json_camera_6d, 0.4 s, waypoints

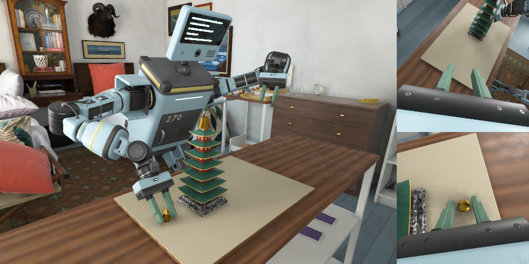R -93 246 732, 44 86 -26, -73 17 -66, 37. L 287 -137 1032, -33 88 -35, -88 -15 45, 37. Base. Camera 477, 2 -96 -29
{"right": {"position": [-0.093, 0.246, 0.732], "rotation": [0.528, -0.477, -0.703, -0.729, 0.170, -0.663], "gripper": 0.037}, "left": {"position": [0.287, -0.137, 1.032], "rotation": [-0.339, -0.456, -0.823, -0.881, -0.153, 0.448], "gripper": 0.037}, "base": [0.000, 0.000, 0.000]}

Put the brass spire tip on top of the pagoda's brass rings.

{"right": {"position": [-0.094, 0.245, 0.732], "rotation": [0.527, -0.476, -0.704, -0.731, 0.170, -0.661], "gripper": 0.032}, "left": {"position": [0.287, -0.137, 1.032], "rotation": [-0.343, -0.455, -0.822, -0.878, -0.154, 0.452], "gripper": 0.037}, "base": [0.000, 0.000, 0.000]}
